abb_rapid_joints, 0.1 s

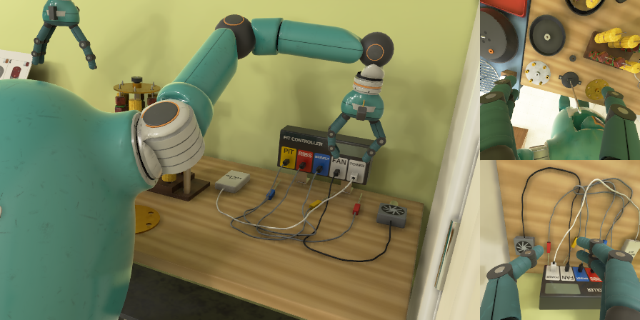R joints 144 35 100 94 65 91 -4, 376 -567 988, 5 6 -100, 5 100 7, 50, tips 0 -34 145, 12 33 146, -12 33 146. L joints 146 70 -74 98 -56 110 -22, 432 163 1128, 0 0 -100, 0 -100 0, 126, tips 0 75 145, 12 -74 147, -12 -74 147. Torso joints 366. Base. Camera -621 -473 1319, 92 15 -35, 18 -98 6
T_ROB_R: MoveAbsJ [143.5,35.0,99.7,93.6,65.3,90.9,-3.9], vmax, fine, tool0;
T_ROB_R: g_MoveTo 50.5;
T_ROB_R: Set_thumb [0.0,-34.2,145.2];
T_ROB_R: Set_index [11.5,33.2,146.5];
T_ROB_R: Set_middle [-11.5,33.5,146.3];
T_ROB_L: MoveAbsJ [146.5,70.0,-74.4,98.1,-55.6,110.3,-22.3], vmax, fine, tool0;
T_ROB_L: g_MoveTo 126.1;
T_ROB_L: Set_thumb [0.0,75.1,145.4];
T_ROB_L: Set_index [11.5,-74.0,146.6];
T_ROB_L: Set_middle [-11.5,-74.0,146.6];
Set_torso [366.4];
Set_base [0.0,0.0,0.0];

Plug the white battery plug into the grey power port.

Stop;
